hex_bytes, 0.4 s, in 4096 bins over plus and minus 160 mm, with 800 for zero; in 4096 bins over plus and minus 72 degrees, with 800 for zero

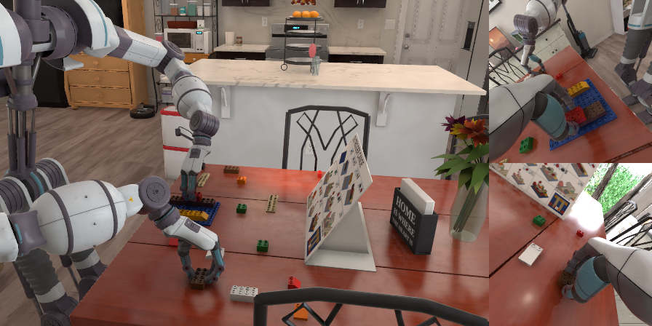R -107 653 888, 0 100 0, 99 0 -16, 28, tips 21 33 154, 34 81 155, 9 81 155. L -180 626 1305, -2 100 0, 13 0 99, 25, tips 21 -34 153, 34 -79 155, 9 -80 154. Base. Camera 1452, 0 36 93, 100 -1 0

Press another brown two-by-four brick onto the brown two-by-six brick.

800800800800800800E9583398C75B7DF72D7B87F273D7A580781186B82C7FE800EA080A7D47E68008008007FD80F7F8800800800
